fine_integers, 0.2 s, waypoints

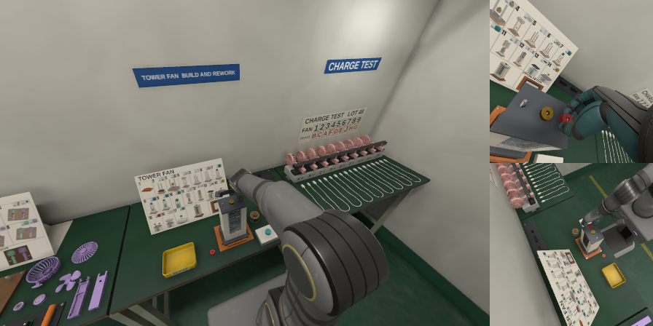R 453 -15 253, -1 1 -100, 94 -35 -1, 13, tips 13 26 104, 20 51 105, 5 53 105. Base. Camera 21 128 777, 75 -29 -60, -36 -93 0
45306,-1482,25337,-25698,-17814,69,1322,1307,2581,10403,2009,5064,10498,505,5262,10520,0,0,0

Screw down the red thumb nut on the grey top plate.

45384,-1668,25423,-29407,-10983,43,0,1387,3817,10024,1887,4452,10298,536,4542,10233,5,13,-3
